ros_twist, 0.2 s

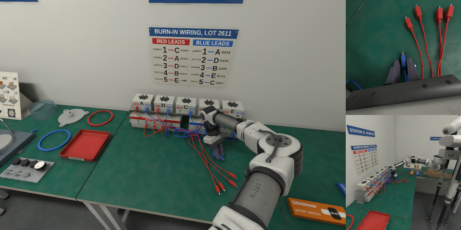R 757 -162 19, -35 -34 -87, -70 71 0, 19. Base. Head 7 39. Camera 255 11 657, 77 10 -63, 13 -99 0

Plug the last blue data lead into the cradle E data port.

twist: {linear: {x: 0.000, y: 0.000, z: 0.000}, angular: {x: 0.00, y: 0.00, z: 0.00}}
gripper: {position: 0.000}
cmd_vel: {linear: {x: 0.000, y: 0.000}, angular: {z: 0.00}}
head: {pan: 0.00, tilt: 0.00}
